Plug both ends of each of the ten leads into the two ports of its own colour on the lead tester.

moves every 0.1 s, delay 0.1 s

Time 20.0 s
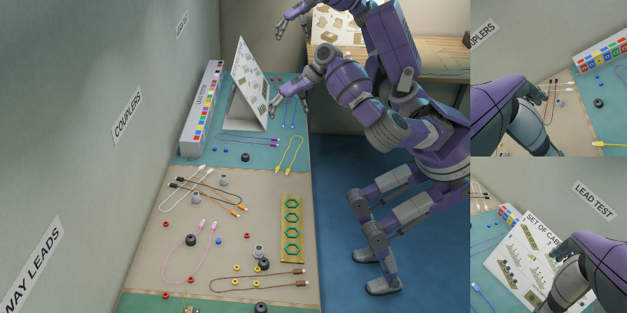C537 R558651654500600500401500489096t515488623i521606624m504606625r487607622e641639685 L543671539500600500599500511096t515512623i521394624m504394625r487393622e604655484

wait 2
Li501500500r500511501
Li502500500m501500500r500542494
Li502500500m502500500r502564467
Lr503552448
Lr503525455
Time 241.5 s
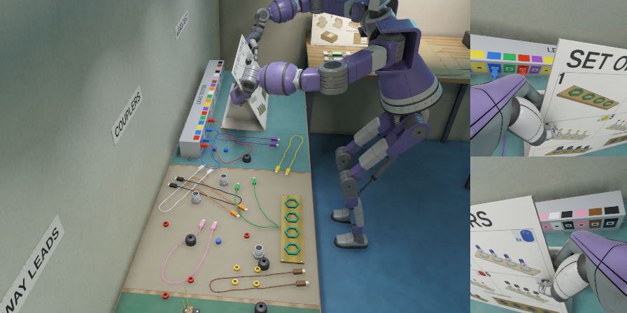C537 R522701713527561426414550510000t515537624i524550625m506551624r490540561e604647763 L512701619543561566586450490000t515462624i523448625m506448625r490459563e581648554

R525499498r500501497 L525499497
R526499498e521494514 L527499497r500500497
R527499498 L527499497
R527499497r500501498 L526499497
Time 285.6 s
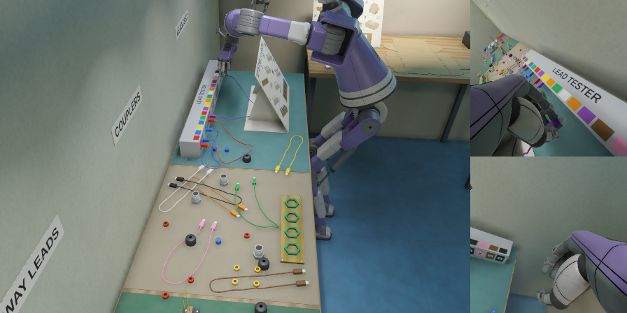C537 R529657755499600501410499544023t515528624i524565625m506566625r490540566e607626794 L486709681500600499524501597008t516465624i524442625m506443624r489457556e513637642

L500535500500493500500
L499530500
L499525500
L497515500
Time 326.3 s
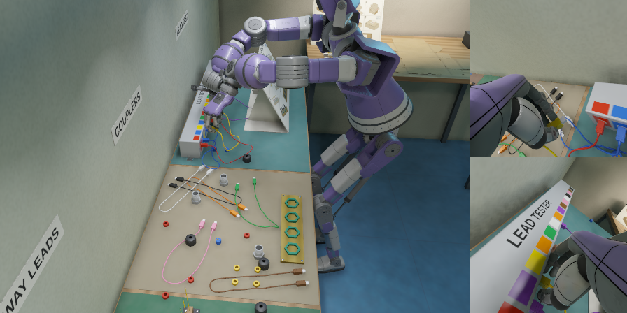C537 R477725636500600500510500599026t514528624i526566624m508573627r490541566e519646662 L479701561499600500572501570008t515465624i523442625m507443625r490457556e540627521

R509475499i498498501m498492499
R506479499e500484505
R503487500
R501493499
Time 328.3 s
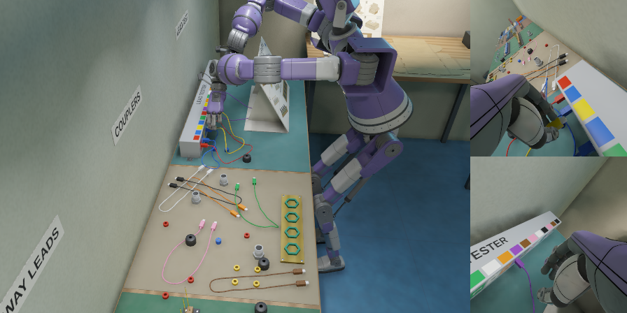C537 R493696664500600500484500599020t515529625i524564625m506564626r490541566e534624699 L476720589499600499511502599008t515465624i523442625m507443625r490457556e526646562

L498522500
L497514500
L497506500
Lt500483494i499508497m499510496
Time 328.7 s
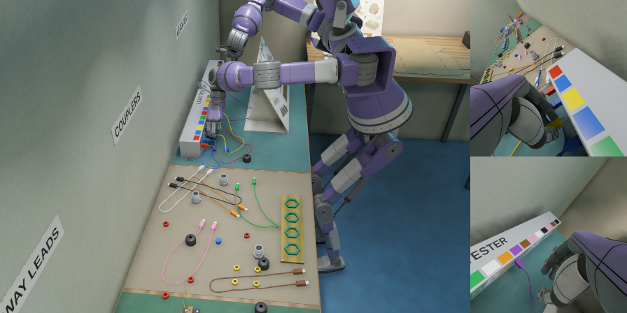C537 R493696664500600501484499599020t515529625i524564625m506564626r490541566e534623698 L475726589499600499511501599008t515465624i523442625m507443625r490457556e526651565

L499500500
hold
hold
L499500500501500499500
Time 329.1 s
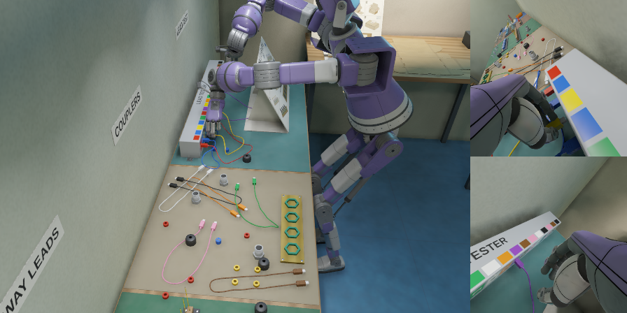C537 R494696664500600501484499599020t515529625i524564625m506564626r490541566e534624698 L475726589499600499511501599008t515465624i523442625m506443625r490457556e526651565

L497500500
L495500500
L494500501501500500500
L494500501501500504500e500504497
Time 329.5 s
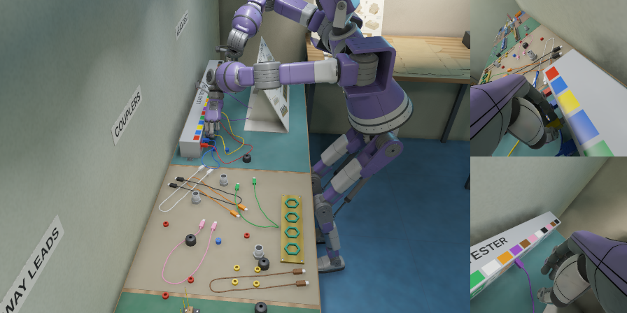C537 R494696664500600501484499599020t515529625i524564625m506564626r490541566e534624698 L473726589500600500511500599008t515465624i523442625m506443625r490457556e526652566

L495501501501500508500
L497502500501500509500
L497501500501500508500
hold
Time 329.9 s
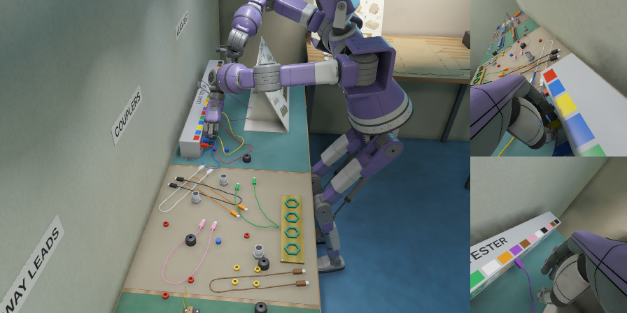C537 R494696664500600501484499599020t515529625i524564625m506564626r490541566e534624698 L472727589490599501511500599008t514465624i523442625m506443625r490457556e526652563

hold
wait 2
L497500499
hold
hold
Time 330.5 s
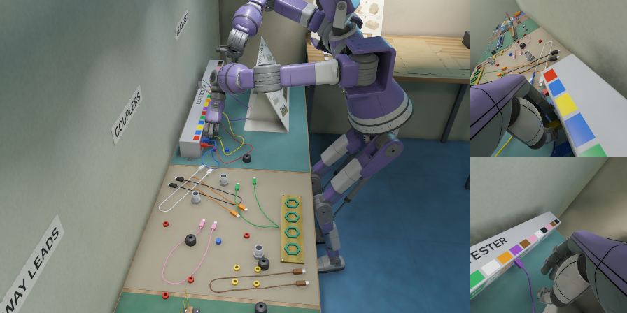C537 R494696664500600501484499599020t515529625i524564625m506564626r490541566e534624698 L472727589489599501511500599008t513465624i523442625m506443625r490457556e526652562

L497500501
Lt503483494m499510495
hold
L497501500
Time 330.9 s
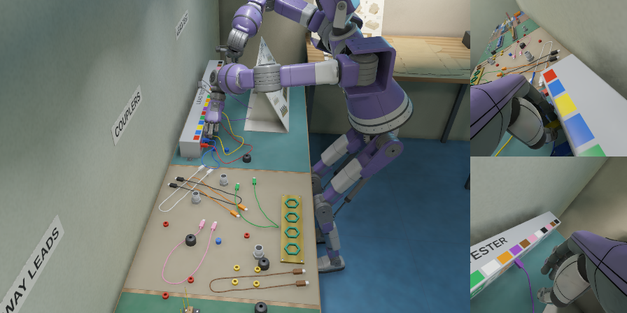C537 R494696664500600501484499599020t515529625i524564625m506564626r490541566e534624698 L472727589489599501511500599008t513465624i523442625m505443625r490457556e526652562

hold
hold
hold
L496500500500500499500t505477491i499510496m500512494
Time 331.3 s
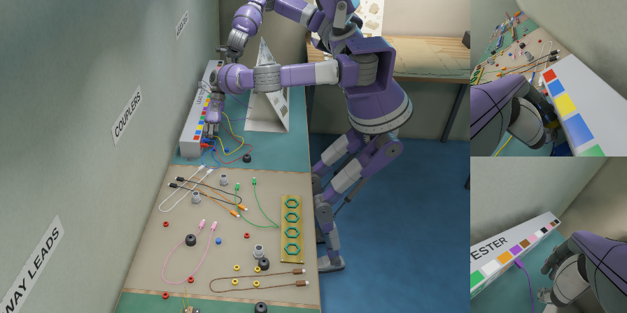C537 R494696664500600501484499599020t515529625i524564625m506564626r490541566e534624698 L472727589489599501511500599008t513465624i523442625m505443625r490457556e526653562

L494499501500500497500t505475490i499511496m500513493
L491498501500500495500
L489498501499500493500m501513493
L490499501499500493500e503509518
